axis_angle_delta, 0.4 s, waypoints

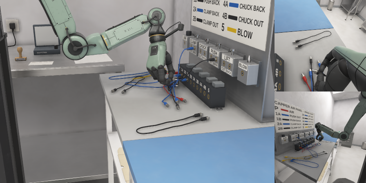R 579 -78 86, 44 7 -90, -59 -72 -35, 0, tips 22 43 128, 25 66 130, 8 54 76, -13 51 67. Base. Camera 219 -1326 477, 17 93 -32, 98 -18 -1

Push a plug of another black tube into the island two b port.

position: -0.4 7.3 1.9; rotation: 0.04 0.13 0.99 30.2; thumb: 0.4 2.2 -1.2; index: 0.3 -2.0 -1.3; middle: 0.0 0.0 0.1; ring: 0.0 0.0 0.1
base: 0.0 0.0 0.0
